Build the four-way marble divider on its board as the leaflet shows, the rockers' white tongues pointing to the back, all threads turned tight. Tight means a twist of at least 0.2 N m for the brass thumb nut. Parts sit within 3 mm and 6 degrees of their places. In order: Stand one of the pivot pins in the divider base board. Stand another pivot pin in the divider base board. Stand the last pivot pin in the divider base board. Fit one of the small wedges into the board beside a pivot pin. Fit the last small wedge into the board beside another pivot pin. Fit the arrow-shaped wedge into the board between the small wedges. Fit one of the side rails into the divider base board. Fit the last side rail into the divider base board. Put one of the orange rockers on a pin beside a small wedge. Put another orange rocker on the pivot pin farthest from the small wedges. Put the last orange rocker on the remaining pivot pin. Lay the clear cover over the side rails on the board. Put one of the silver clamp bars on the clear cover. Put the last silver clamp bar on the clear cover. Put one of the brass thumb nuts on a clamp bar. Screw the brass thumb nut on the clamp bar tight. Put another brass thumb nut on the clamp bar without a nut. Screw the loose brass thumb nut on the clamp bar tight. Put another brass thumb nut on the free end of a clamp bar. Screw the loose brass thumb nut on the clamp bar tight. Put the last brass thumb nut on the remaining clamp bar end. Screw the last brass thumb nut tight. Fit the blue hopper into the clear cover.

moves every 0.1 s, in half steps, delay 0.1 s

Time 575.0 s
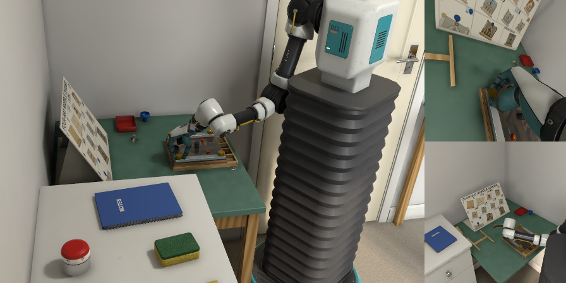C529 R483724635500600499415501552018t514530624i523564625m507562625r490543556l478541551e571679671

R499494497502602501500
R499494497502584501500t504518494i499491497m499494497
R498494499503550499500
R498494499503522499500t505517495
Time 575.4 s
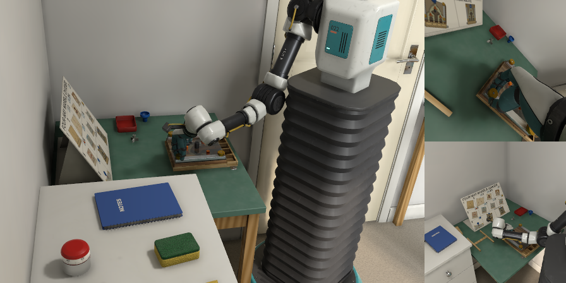C529 R483724635500600500463500593018t513530624i523563625m506562625r490543556l478541551e561674657

hold
Rt506519494
hold
R500494500500496500500t503511498i499495499m500496499
R500492500500486500500t500501500i500499500m500499500
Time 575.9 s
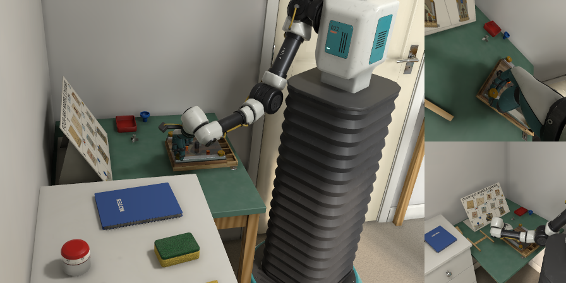C529 R483724635500600500467500594018t513530624i523563625m506562625r490543556l478541551e559672655

R500494500500462500500t500498500i500502500m500502500
R500494500500428500500t500496500i500504500m500504500
R502496501499400502500
R504496501499388502500
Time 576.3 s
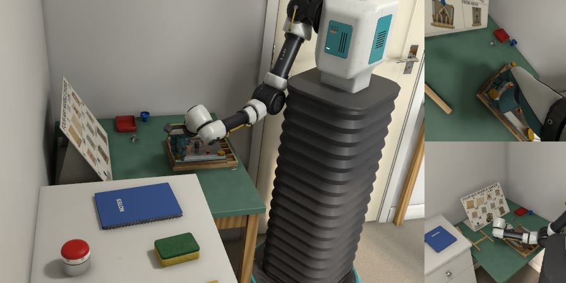C529 R482724635501600500445501583023t513527624i523565625m506565625r490543556l478541551e563675659

R504496501499386502500i500501500m500502500
R502496501499386502500r500499501l500499501
R503498499500386500500t501500500i500501500r500499502l501498503
R503498497500384500500t502500500m500501500r500498506l500498505
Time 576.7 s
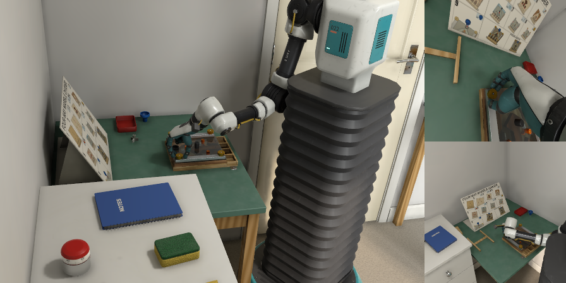C529 R483723635500600500402500522027t513525624i523568626m506567625r490543556l478541551e573680676

R502498494497404501500r500499504
R501498496497446501500l500500502
Rr500498503l501500502
Rr500498503
